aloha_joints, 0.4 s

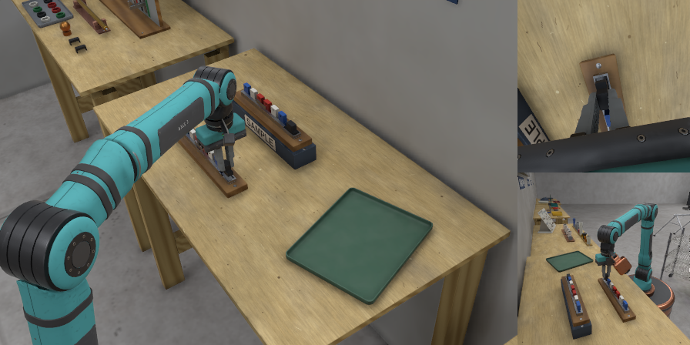R joints -18 8 91 0 80 -55, 709 216 947, 0 0 -100, -96 29 0, 15. Base. Camera -1 -618 1827, 54 54 -64, 66 -75 -8
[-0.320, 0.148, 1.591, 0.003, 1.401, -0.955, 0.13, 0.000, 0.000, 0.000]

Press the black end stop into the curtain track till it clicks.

[-0.320, 0.149, 1.613, 0.003, 1.378, -0.955, 0.00, 0.000, 0.000, 0.000]
